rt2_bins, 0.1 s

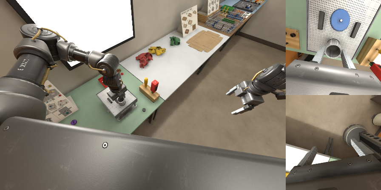R 419 -440 1127, 0 0 -100, -100 6 0, 110. L 409 209 1016, 0 0 -100, 80 -60 0, 51. Base. Camera 117 10 1595, 51 8 -86, 15 -99 0

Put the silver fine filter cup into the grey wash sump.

0 128 128 128 128 128 128 0 128 128 125 128 128 128 161 128 128 128
